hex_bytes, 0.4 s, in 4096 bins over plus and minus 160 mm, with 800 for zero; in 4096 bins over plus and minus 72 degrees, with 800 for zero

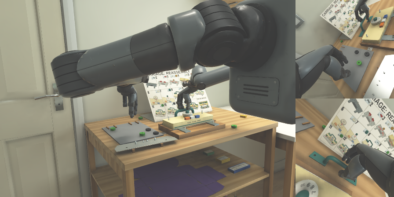R 188 288 1211, 1 100 0, -47 0 88, 34, tips 16 21 124, 26 72 125, 6 72 125, -13 40 67. L -76 232 946, -1 100 1, -5 1 -100, 23, tips 17 -27 124, 25 -66 125, 6 -66 124, -13 -40 67. Base. Camera 356, -1 18 98, 100 4 0

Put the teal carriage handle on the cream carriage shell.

800800800800800800C6980C85E7FF8027BA7FA8007BD7FF800800800800800800800800800C23800800800800800800800800800800800800800800800
